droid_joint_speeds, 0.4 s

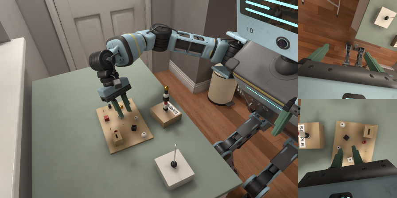R joints 144 42 -101 67 -54 90 -80, 621 -268 76, -11 41 -91, 96 26 0, 28. L joints 166 42 -82 100 127 -115 69, 420 206 278, 0 0 -100, 0 -100 0, 110. Torso joints 232. Base. Camera 778 251 617, -34 -66 -67, -88 48 -3

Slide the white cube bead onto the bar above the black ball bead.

[-0.08, 0.01, 0.01, -0.24, -0.05, 0.12, -0.31, 0.74, 0.00, 0.00, 0.00, 0.00, 0.00, 0.00, 0.00, 0.00, 0.000, 0.000, 0.000, 0.000]
